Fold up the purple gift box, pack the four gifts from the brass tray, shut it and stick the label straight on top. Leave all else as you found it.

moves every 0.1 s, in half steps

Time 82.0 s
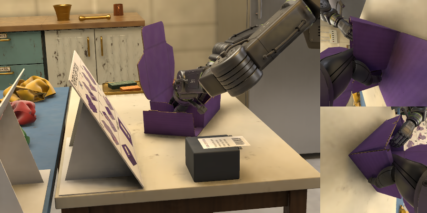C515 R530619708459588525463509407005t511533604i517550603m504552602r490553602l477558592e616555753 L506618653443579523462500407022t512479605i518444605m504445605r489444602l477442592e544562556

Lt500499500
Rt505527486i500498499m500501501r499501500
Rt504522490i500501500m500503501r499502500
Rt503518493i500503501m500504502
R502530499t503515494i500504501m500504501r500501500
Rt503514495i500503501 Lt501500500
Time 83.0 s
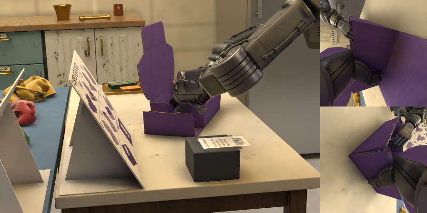C515 R530620708458588523465508407014t510531605i517557604m504558604r489555601l477558592e616555753 L506619653443579523462500407021t513479605i518444605m504445605r489444602l477442592e544562555

hold
Rt503511497 Lt499500500
hold
Rt503511497
Rt503514496i500499500
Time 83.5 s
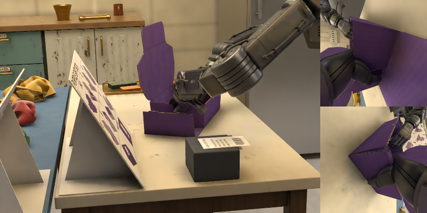C515 R530620708458588522465507407015t510530605i517558604m504558604r489555601l477558592e616555753 L506619653443579523462500407022t512479605i518444605m504445605r489444602l477442592e544562555

R499530503497496508500t504520492i500495499m500498500
R497528504496494509500t505524490i500494498m500497499r500499500
R496528505494494510500
R496528505494492510500i500496499r500499500
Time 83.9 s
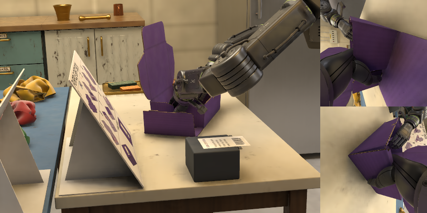C515 R530620708457588521466506406012t511530605i517555603m504555603r490554601l477558592e616555753 L506618653443579523462500407022t512479605i518444605m504445605r489444602l477442592e544562556

R496528505493492508500r500499500
R494528505491490509500
R493528504
R493528504491490509500r500501500
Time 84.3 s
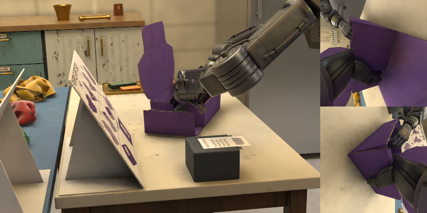C515 R529619708455587520467504406012t513530605i518554604m504555603r490554601l477558592e616554753 L507618652443579523462500407022t512479605i518444605m504445605r489444602l477442592e544562556

R493528504490490507500
hold
Rr500499500
R498530501
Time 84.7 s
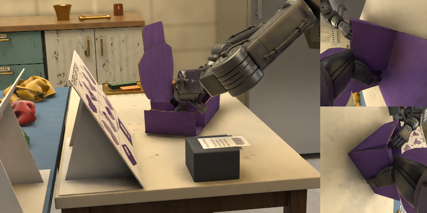C515 R529619708453586519470505405012t514530605i518554604m504555603r490554601l477558592e616554753 L507618652443579523462500407022t512479605i518444605m504445605r489444602l477442592e544562555

hold
Rr500501500
Rt503534482i500492497m500497499r500501500
R500528500488498502500t504537479i499490497m500496499r500499500
R500526500i499490497r500498500 Lt501500500
hold
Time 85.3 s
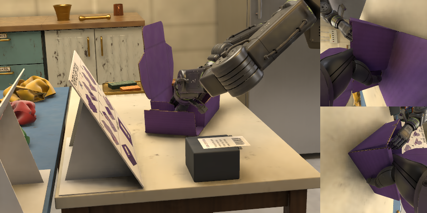C515 R529619709453586520470506405010t514531605i517553604m504553603r490553601l477558592e615554753 L507618652443579523463500407022t513479605i518444605m504445605r489444602l477442592e544562555

R499524498r500501500
R501524497r500503500
R501524497488496504500r500502500 Lt499500500
R501526497r500499500
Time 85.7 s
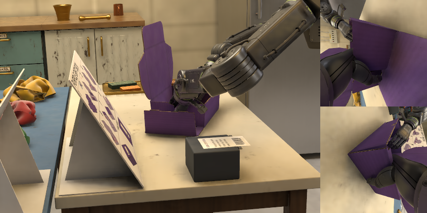C515 R528619709454587519469505405010t514531605i517553604m504553603r489554602l477558592e616554753 L507618653443579523463500407022t513479605i518444605m504445605r489444602l477442592e544562556

R501528497r500497499
R501530497r500497499
R501532497r500499500
hold
Lt500499500
Rr500501500
Rr500502500
hold
R501530497r500499500 Lt499500500
R501526497r500497499
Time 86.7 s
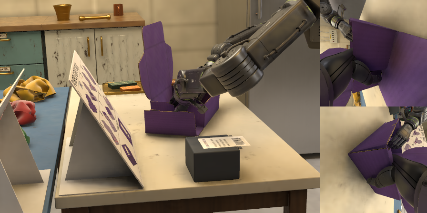C515 R528619709454587520469505405010t514531605i517553604m504553603r489555601l477558592e615554753 L507618653443579523462500407021t513479605i518444605m504445605r489444602l477442592e544562556

R501520497
R501514497r501500500
R501510497
hold
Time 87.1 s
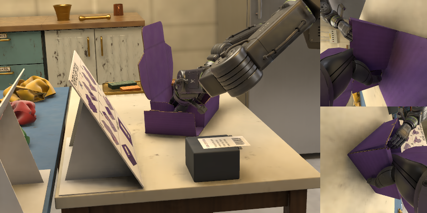C515 R529619709455587519468504405009t513531605i517553604m504553603r490553601l477558592e616554753 L506618653443579523463499407022t512479605i518444605m504445605r489444602l477442592e544562555

Rr500499500
hold
hold
R502510495496492505500r500501500
R502510495499492503500
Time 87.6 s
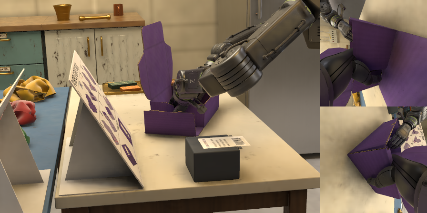C515 R528619709455587519468504405009t513531605i517552604m504553603r490553601l477558592e616554753 L506618653443579523463499407022t512479605i518444605m504445605r489444602l477442592e544562555

R502510495503492501500 Lt500501500
R501508493503494501500i500491496r500499500
R501508493501494502500r500498500
Lt501500500
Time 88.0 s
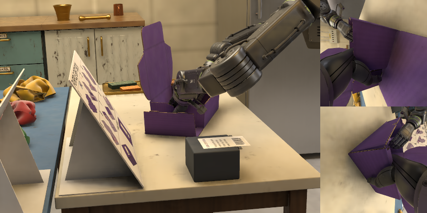C515 R528619709456587523469509406007t514533604i517552603m504553603r490553601l477558592e615554753 L506619653443579523462499407022t512480605i518444605m504445605r489444602l477442592e544562556

Rt504534480i500491497m500498499r499501500
Rt504530482m500497499
hold
R503508496i500490497m500496499r501496499 Lt500499499
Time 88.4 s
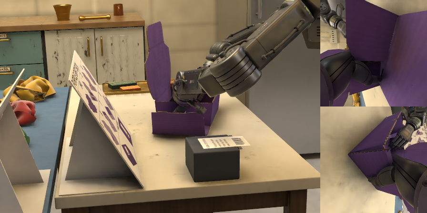C515 R528619709456587522470509405004t513536604i517552603m504553603r489554601l477558592e615554753 L506619653443579523462500407023t513480605i518444605m504445605r489444602l477442592e544562555

hold
Lt500499500
Rr500498500 Lt499497500
R503510496r500499500 Lt500496500i500502500m500501500
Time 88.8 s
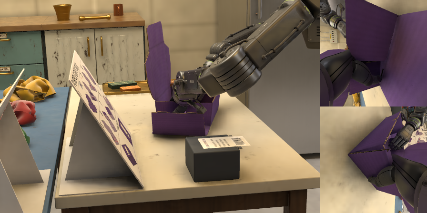C515 R528619709456587522470508405004t513535604i517552603m504553603r490553601l477558592e615554753 L506619653443579523462500407022t513479604i518444605m504445605r489444602l477442592e544562555

R503514496 Lt500495499i500503499m500502499r500506500l500506500
R503520496 Lt500497499
R503524496t505530482 Lt500497499i500503499r500507500l500507500
R503528496t505531480i500492497m500498499r500501500 Lt500501501i500498501m500498501r500496500l500496500
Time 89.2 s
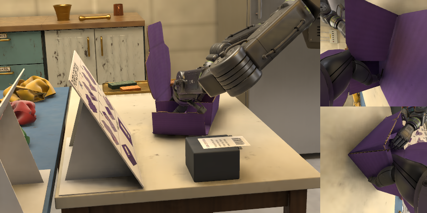C515 R528619708456587521470508405004t513535604i517551603m504553603r490554602l477558592e615554753 L506619653443579523462500407016t513475604i518447604m504446604r489450602l477448592e544562555

R504530498 Li500497501
R504530498 Lt499502501
R502532499r500498499
R502534499t506531481
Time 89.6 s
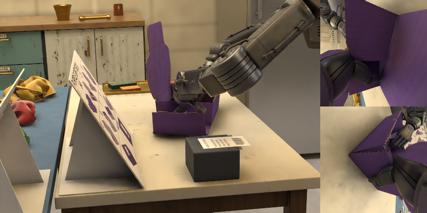C515 R528620708456587521470508405004t512535603i517551603m504553603r490554602l477558592e614554752 L506619653443579523462500407020t513477605i518445605m504444606r489444602l477443592e544562556

Rr500497499 Li500499500
Li500499500
Lt500499500
Rr500498500
hold
Rt505529483i500494498m500499500r500499500
Rt504523488i500497499m500501500r500501500 Lt500499499
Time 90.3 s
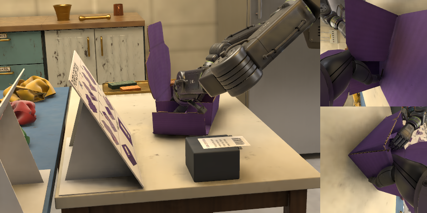C515 R528620708457588521470508405004t512535603i517551603m503553603r490554602l477558592e614554752 L506619653443579523462500407020t512477605i517444605m504444606r489444602l477443592e544562556

Rt504519491i500499500m500502501
Rt503516493i500501500m500502501
Rt503514494m500502501 Lt501500500
Rt503513495i500502501
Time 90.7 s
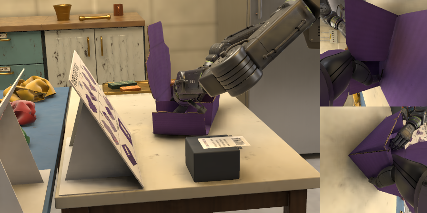C515 R529620708457588521470508405007t511535604i517553603m503555604r490555602l477558592e614554752 L506619653443579523462500407020t513477604i517444605m504444606r489444602l477443592e544562556

Rt503512496i500502501m500502501
Rt503511496
Rt503511496i500501500
R500532500t503510496 Lt499500500
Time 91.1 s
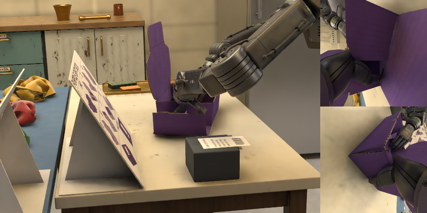C515 R529620708457588520470508405010t510534604i517555604m503557605r490555602l477558592e614554752 L506619653443579523462500407020t513477604i518444605m504444606r489444602l477443592e544562555

Ri500501500
Rt503510497 Lt499499500
hold
Lt499499500
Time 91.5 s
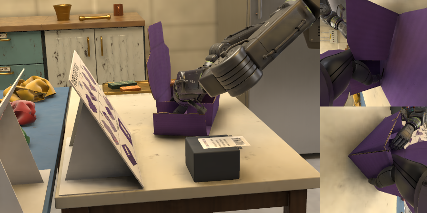C515 R528620708457588520471508405010t510534604i517556604m503557605r490555602l477558592e614554752 L506619653443579523462500407020t513477604i518444605m504444606r489444602l477443592e544562556

R501532502
Rt503509497i500501500m500501500
R501532502500498509500t503508498i500502501
R501532502498498510500t503507498
R501534502497500508500m500501500
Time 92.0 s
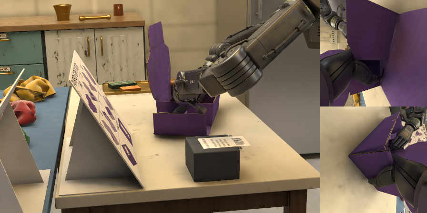C515 R528620708457588520471507405012t510533604i517558605m503558605r490555602l477558592e614554752 L506619653443579523462500407020t513477604i518444605m504444606r489444602l477443592e544562556

R502534504497500508500t503507498i500501500
R502534504497500508500
Rt503506498
hold
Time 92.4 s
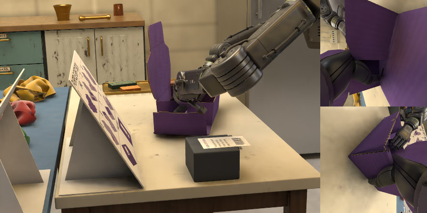C515 R528620708457588518470505405014t510533604i517559605m503559605r490555602l477558592e614554752 L506619653443579523462500407020t512477604i518444605m504444606r489444602l477443592e544562556

hold
R499502503500500500500
Li500501500
hold
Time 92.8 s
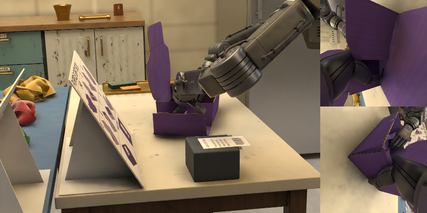C515 R528620708459589519470506405013t511533604i517559605m503559605r490555602l477558592e614554752 L506619653443579523462500407019t512477604i517444605m504444606r489444602l477443592e544562555

hold
Lt501500500
hold
Rt502505499
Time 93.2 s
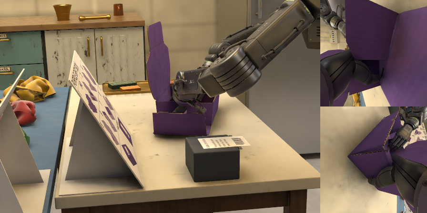C515 R528620708458589519470506405013t511533604i517559605m503559605r490555602l477558592e614554753 L506619653443579523462500407019t513477604i517445605m504444606r489444602l477443592e544562555

R502508499498498505500t501500499i500499500m500499500r500501500
R503512501498498510500t501493500i500498500m500498500
R504514500499498512500t501490500
R505518502498498510500t501490500i500498500
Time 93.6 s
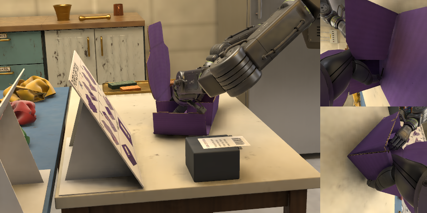C515 R528619708454587519470505405019t512525604i517557605m503557605r490556602l477558592e615554753 L506619653443579523462500407019t513477605i517445605m504444606r489444602l477443592e544562555

R504522503t501493500 Li500499500
R505526504t501495500r500501500
R505530504499498507500m500499501
R505534504t500499501
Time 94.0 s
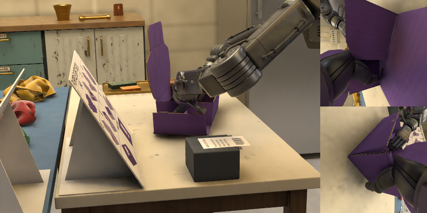C515 R528620708454587518470504405024t513519604i517556605m503557605r490557602l477558592e615554752 L506619653443579523462500407020t513477605i517444605m504444606r489444602l477443592e544562555

R505536504499498507500
R505538506t500502501
Li501500500
Rt500503500
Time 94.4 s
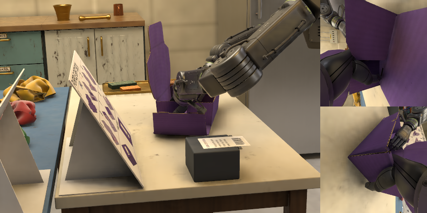C515 R528620708456588518470504405023t513520605i517556605m503556606r490557602l477558592e615554752 L506619653443579523462500407020t513477605i518444605m504444606r489444602l477443592e544562556

Rt500503499
Lt499500500
Rt500503500i501500501
Rt499500500i501502501m500502500r500502500l500502500 Lt500502500i500499500m500498500r500498500l500498500
R504534507t500493500i501509501m500508500r500507500l500508500 Lt500505500i500494500m500494500r500494500l500494500
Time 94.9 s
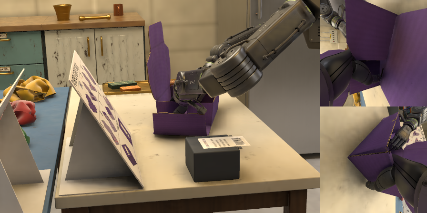C515 R528620707455588517470504405022t512522605i517556605m503557606r490558602l477559592e615555752 L506619653443579523462500407021t513478605i518444605m504443606r489443602l477442592e544562556

R504532507t500487500i501515500m500511500r500511500l500511500 Lt500505500i500493500
R504530507t500487499i501517499l500509500 Li500493501
R503526505t500490499i501517500 Li500495501
R499518507498492510500t500494499i501515500
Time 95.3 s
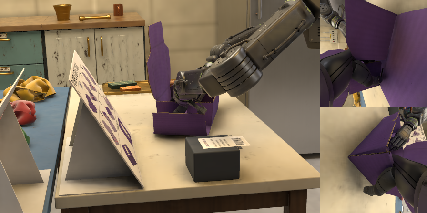C515 R528620708455588518470504405047t512508604i517568605m503567606r490568602l477569592e615555752 L506619653443579523462500407031t513482605i518438606m504439606r489438602l477437592e544562555

R495508507496486509500
R491498509494480510500t501499500i502508500 Li500498500
R489488508491478509500t501504500i501499500m500499499r500497500l500497500 L501500502
R493468504492480506500t501512500i499490500m500497499r500495500l500495500e498488505 L511482499499490498500i500501500
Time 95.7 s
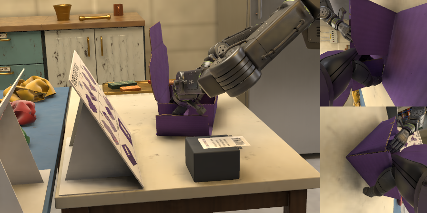C515 R526619709452587511480501402050t513508604i519575605m503567605r490567602l477568592e615554753 L506619653443579523462500407032t512482605i518436606m504439606r489438602l477437592e544562555

R501448497493486504500t501520499i499485500m500495499e504478512 L525460491498478496500i500503500
R511430494495494498500t501521497i499486499r500502500l500503500e507466517 L536436486499468494500
R518422495495498494500t499495501i500500501m500503501e509464518 L538420482498464492500
R518408495493500488500t499487502i500505501m500505501e505458518 L535402484500472487500
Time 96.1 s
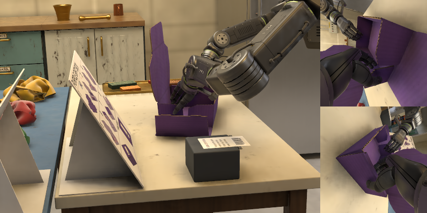C515 R528609708452587507483498401025t514525603i518561605m503563605r490566602l477568592e616549755 L511610651443581514476500403031t512482605i518439606m504438606r489438602l477437592e548564552

R517398493493502479500t499489502i500502501m500501501r500498500l500498500e495450516 L529388487502484478500
R502412474493504470500t500492500i500504500m500504500r500503500l500502500 L519406467507494478500
R486444451496504462500t500491500i500508500m500508500r500508500l500505500 L508440442509500482500
R471472432495502455500 L500472419512502485500
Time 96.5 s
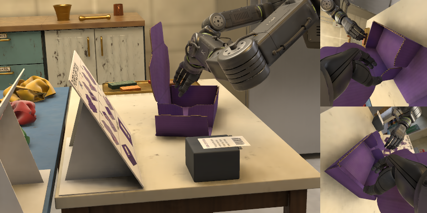C515 R528595703469595504481498402051t513508605i518571606m503572606r490572602l477573592e612542756 L515594644452587513484506401031t513482605i518439606m504438606r489438602l477437592e547556546

R464486422494502454500t500495500 L497486409513502486500
R465506426493502456500 L492506398508500489500
R469526433493502461500 L486522392503500492500
R479528455495500473500 L488526416
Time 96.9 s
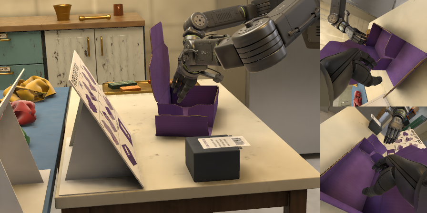C515 R523596691495600500480499402057t513505605i518574606m503574606r490575602l477574592e595543747 L513595627458589517484511402031t513482605i518439606m504438606r489438602l477437592e554543532

R490518476 L493516452
hold
L501500497
L503500501498500501500
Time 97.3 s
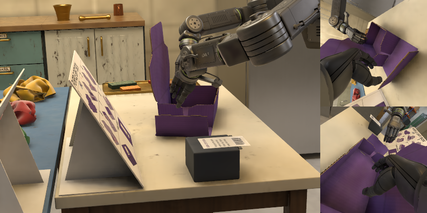C515 R522598689498600499480499402057t513505605i518574606m503574606r490575602l477574592e591544743 L512597623458589517484511402031t513482605i518439606m504438606r489438602l477437592e556539529

hold
hold
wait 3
R504500503 L504498503
L506498503
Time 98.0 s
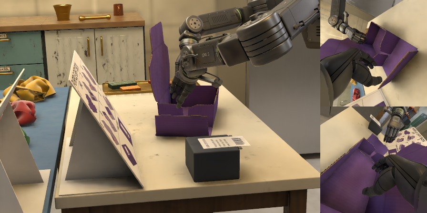C515 R522598689498600499480499402057t513505605i518574606m503574606r490575602l477574592e592544743 L512597623458589516484510402031t513482605i518439606m504438606r489438602l477437592e556539529

hold
L504498503
R503498501
hold
hold
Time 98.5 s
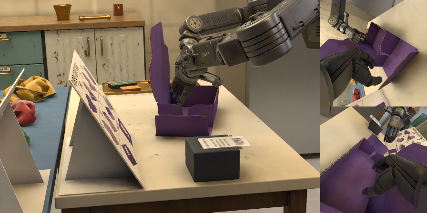C515 R522598689498600499480499402057t513505605i518574606m503574606r490575602l477574592e592544744 L513597624458589516484510402031t513482605i518439606m504438606r489438602l477437592e556540529

R505506502501500497500 L507506487514502497500
R510516502 L508512473529502494500
R512528501503500496500 L508520464537500492500
R511542499e499512494 L504526469533496494500
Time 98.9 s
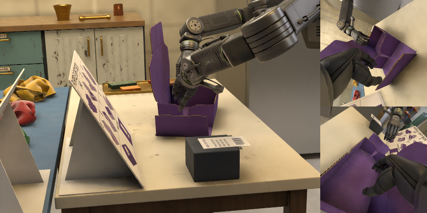C515 R523600690499600500480499402057t513505605i518574606m503574606r490575602l477574592e592545743 L514598621462588528482523404031t513482605i518439606m504438606r489438602l477437592e559537527

R509564500 L502538486521496498500
R504582500 L500550504
R503590501 L505558518
R503586501500500500500 L505558522
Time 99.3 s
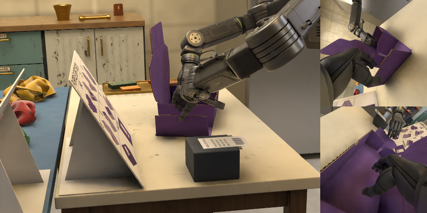C515 R524613690500600500480500402057t513505605i518574606m503574606r490575602l477574592e592550740 L514606620462585536484532407031t513482605i518439606m504438606r489438602l477437592e560542527

R503568501 L508548519
R503546501 L505536513
R503524501 L504520507
hold
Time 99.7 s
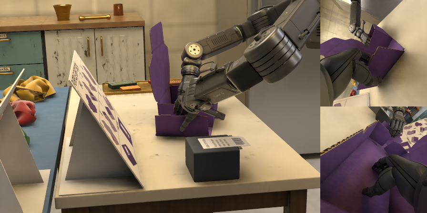C515 R524621689500600499480499402057t512505605i518574606m504574605r490575602l477574592e591555737 L515613623462585536484532407031t513482605i518439606m504438606r489438602l477437592e560549530

L501502502
Lt500497500i500505500m500503500r500504500l500502500
Lt500495500i500507500m500506500r500506500l500504500
Lt500495500i500507500l500505500
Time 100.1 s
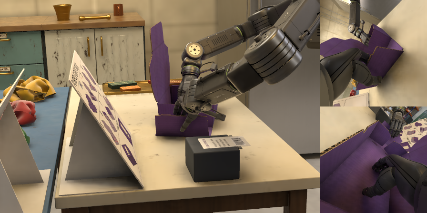C515 R524621689500600499480499402057t512504605i518574606m504574605r490575602l477574592e591555737 L515614623462585536484532407025t513480605i518443606m504441606r489442603l477439592e560549530

Ri500501500 Lt500495500i500507500m500506500r500506500l500504500
Ri500501499 Lt500496500i500507500m500506500r500506500l500505500
Lt500496500i500507500m500506500r500506500l500505500
Lt500496500i500507499m500506499r500506500l500505500
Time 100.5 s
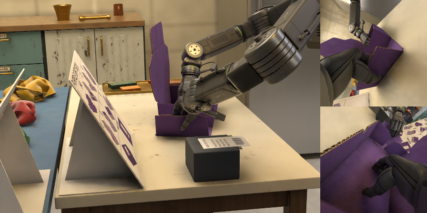C515 R524621689500600500480500402057t512504605i518574605m504574605r490575602l477574592e591555737 L515614623462585536484532407012t513475605i518451606m504449606r489449603l477445592e560549530

Lt500495500i500507499m500506499r500506500l500506500
Rm499502501 Lt500495500m500505500r500506500l500506500
Ri500500501 Lt500495500m500504500r500506499l500506500
Li500501500m500504500l500506500
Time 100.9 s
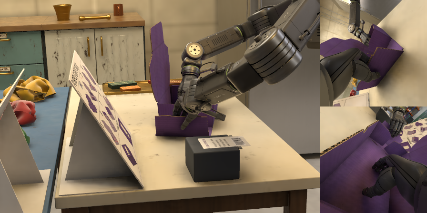C515 R524621689500600500480500402058t512504605i518575605m503574604r490575602l477574592e591555737 L515614623462585536484532407002t513470605i518456606m504455605r489456602l477452592e560549530

Rm499502502 Lt501490497i499506498m500501499r500505500l500507500
Lt502480491i499512495m500503498
Rt501500500i500499500 Lt504472485i498516492m500505496r501504498
Lr502507497
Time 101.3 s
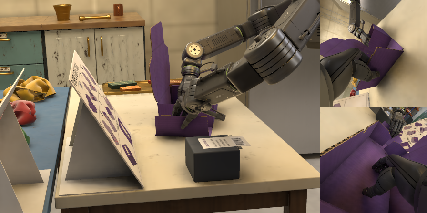C515 R524621689500600499480499402057t512504604i518574606m503574605r490575602l477574592e591555737 L515614623462585536484532407000t513468604i519458605m504457604r489458603l477458592e560549530

Lt503472486i497517492m500506497l500502500
Rt501501500 Lt503473486r501506497
Rm499503502 Lm500505498
Lt503472486r501506497l501502499
hold
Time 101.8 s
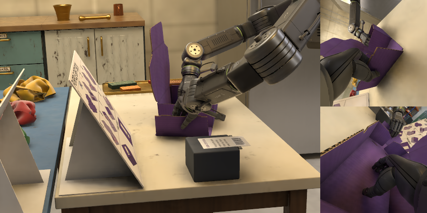C515 R524621689500600499480499402057t512504604i518574605m503574605r490575602l477574592e591555737 L515614623462585536484532407000t513468604i517458605m503458604r489459602l476460592e560549530

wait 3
Rm499504502 L496498502
hold
hold
L498500501
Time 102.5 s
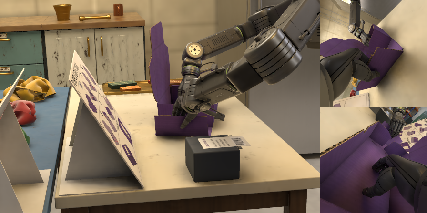C515 R524621689499600499480499402057t512504604i518574605m503574605r490575602l477574592e591555737 L515613623462585536484532407000t513468604i517458605m503458604r489459603l476460592e560549530

Rt502501500
Rm500504501
hold
L501498506496500500500
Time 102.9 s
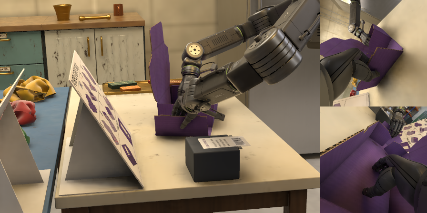C515 R524621690499600499480499402057t513505604i518574605m503574605r490575602l477574592e591555737 L514613623462585536484532407000t513468604i517458605m503458604r489459603l476460592e560549530

L502490512488500502500
L504482516480500501500m501503499r502506497e450444513
L505474518477500503500e449442515
Ri500501500 L505464522473498505500e464464514
